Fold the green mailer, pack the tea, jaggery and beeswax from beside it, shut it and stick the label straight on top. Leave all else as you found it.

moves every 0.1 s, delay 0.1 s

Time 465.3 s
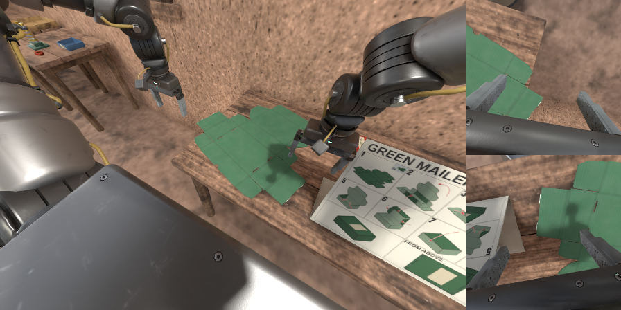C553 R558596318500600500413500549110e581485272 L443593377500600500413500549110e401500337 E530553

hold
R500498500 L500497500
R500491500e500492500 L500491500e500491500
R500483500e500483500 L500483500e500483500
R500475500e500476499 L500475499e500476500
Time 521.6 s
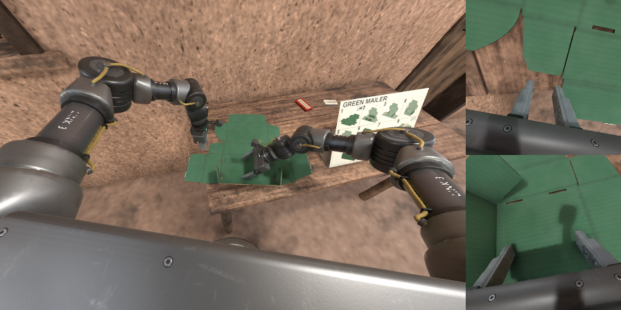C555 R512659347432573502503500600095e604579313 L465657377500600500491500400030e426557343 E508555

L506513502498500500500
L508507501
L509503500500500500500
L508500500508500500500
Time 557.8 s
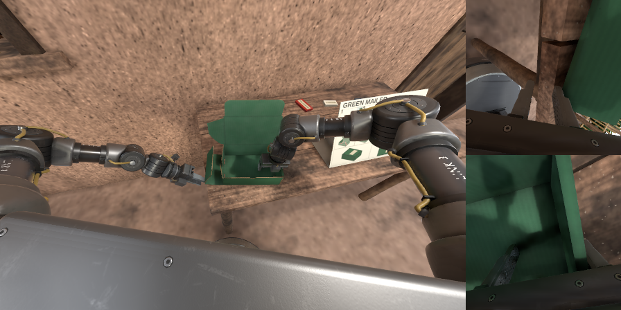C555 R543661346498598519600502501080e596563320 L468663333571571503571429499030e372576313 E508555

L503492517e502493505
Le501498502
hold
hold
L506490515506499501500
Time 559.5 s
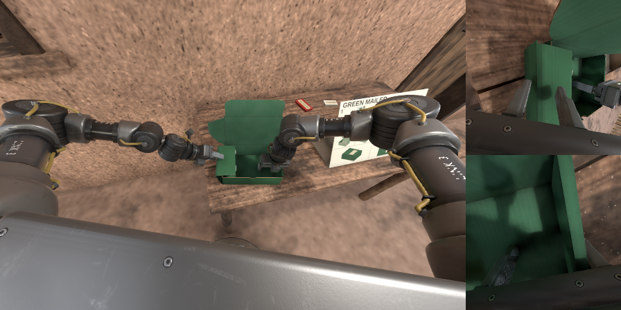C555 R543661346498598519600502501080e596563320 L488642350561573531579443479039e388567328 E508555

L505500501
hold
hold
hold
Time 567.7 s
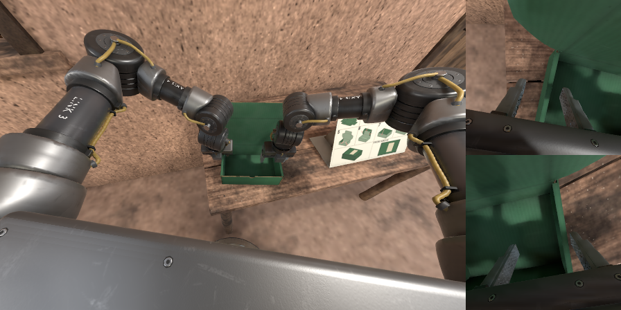C555 R541636345500598519600499501080e595543321 L483636352500593536600500500054e433540343 E508555

R470456477e470449502 L440500515
R467462475e467454500 L440503513
R477474481e476469499 L440501513
L445501512
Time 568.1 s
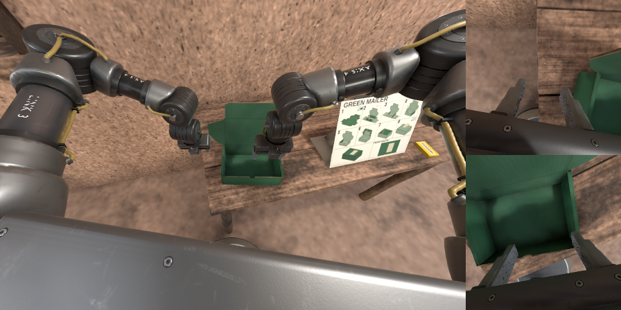C555 R531621336501598519600498501084e584526321 L460636357501593536600499499054e408539338 E508555

L464501508
hold
hold
L501501500
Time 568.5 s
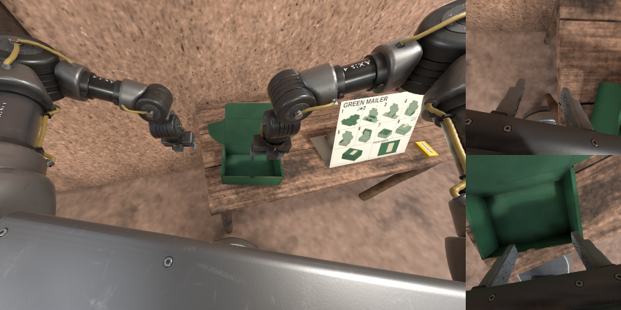C555 R531621335501598519600499501084e584526320 L450636359501593536600499499054e397540334 E508555

hold
hold
hold
R500500500
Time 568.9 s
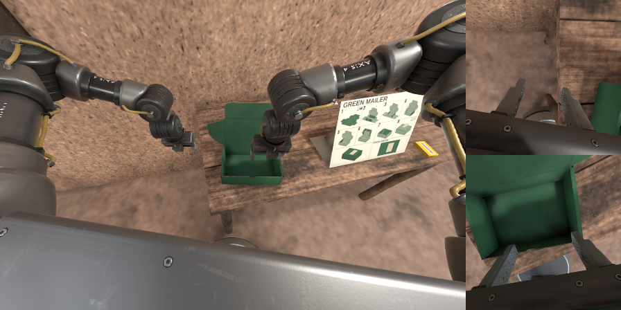C555 R531621335501598519600499501084e584526321 L450636359501593536600499499054e397540334 E508555

R500499499 L501499499
hold
L500499499
hold
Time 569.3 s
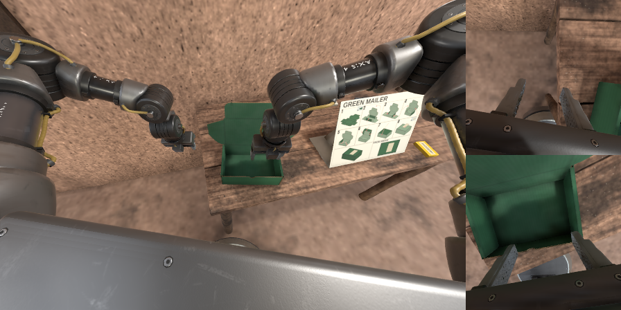C555 R530621335501598519600499501084e584526321 L450636359501593536600499499054e397540334 E508555

R500500500
hold
L500500499
B500500504
B500500511
R499500500 B500500518
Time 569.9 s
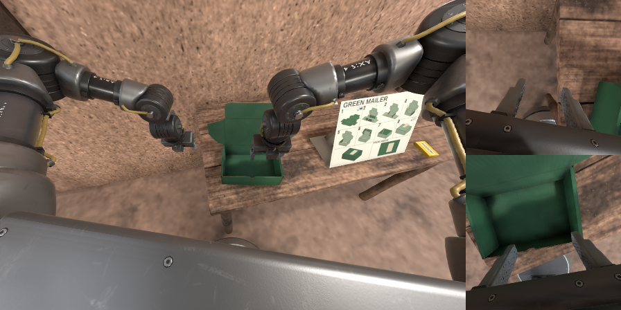C555 R530621335501598519600499501084e584526321 L450636358501593536600499499054e397540334 E508555

L499500500 B500500524
L498500500 B500500529
L499500500500499500500 B500500535
L499500499 B500500541
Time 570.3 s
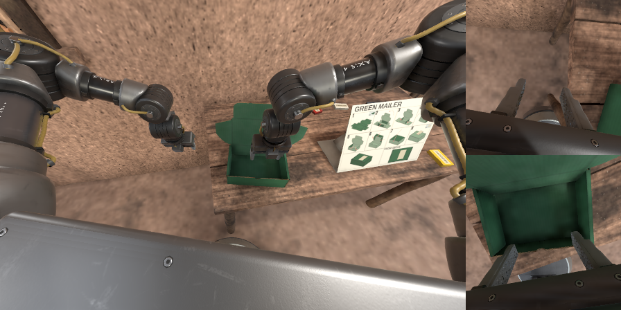C555 R530621335501598519600499501084e582526322 L450636358501593536600499500054e396540333 E508555

R499500500 B500500546
B500500551
B500500555
B500500561
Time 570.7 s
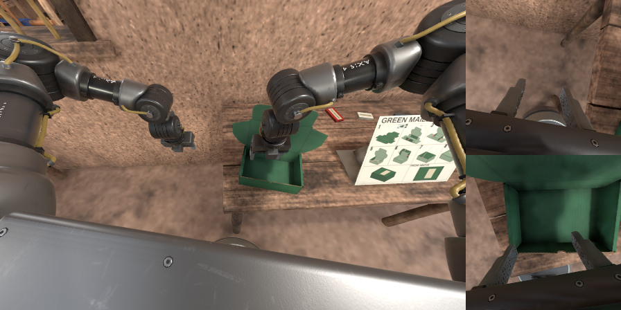C555 R530621335501598519600499501084e581526322 L450636358500593536600499500054e395540332 E508555

B500500565
B500500570
L499500500 B500500574
B500500576
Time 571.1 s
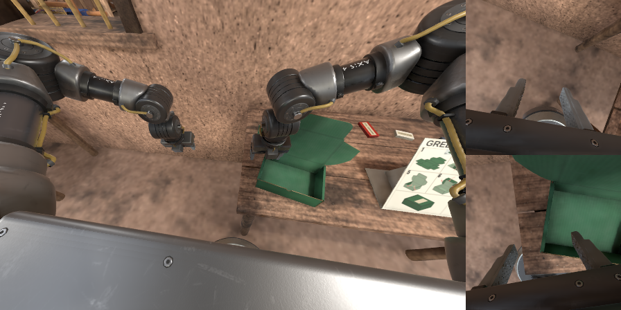C555 R530621335501598519600499501084e580526323 L450636358500593536600499500054e394540331 E508555

B500500579
B500500583
B500500585
R499500500 B500500587
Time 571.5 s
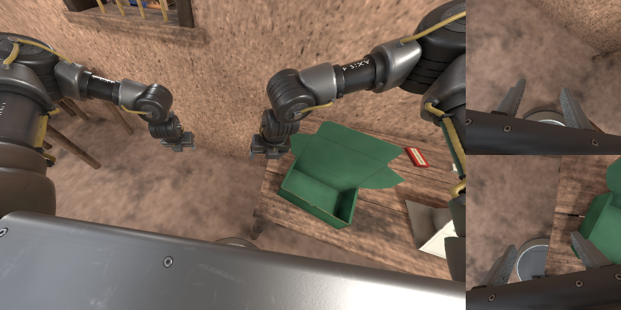C555 R530621335501598519600499501084e580526323 L450636358500593536600499500054e393540331 E508555

B500500589
B500500591
L499500499 B500500591
R500499499500499500500 B500500591
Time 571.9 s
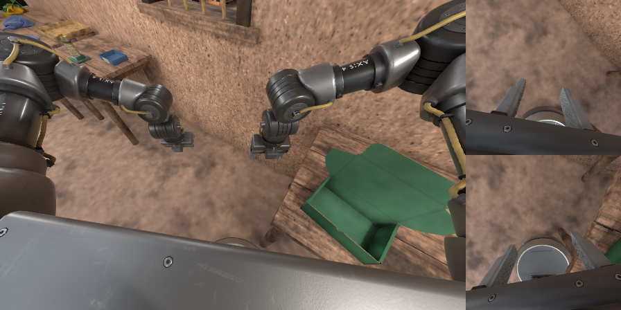C555 R530621335501598519600499501084e583526321 L450636358500593536600499500054e397540334 E508555

B500500591
B500500591
B500500590
B500500589
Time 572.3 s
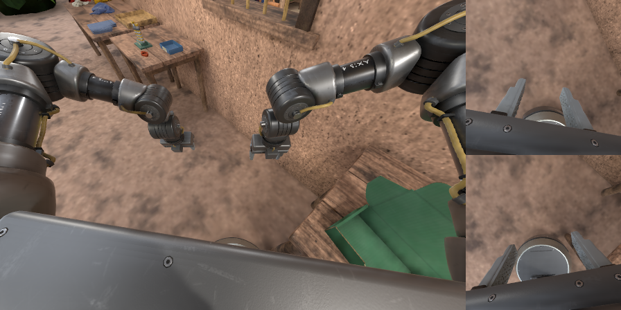C555 R530621335501598519600499502084e580526323 L450636358500593536600499500054e393540330 E508555

B500500587
B500500585
B500500583
B500500580
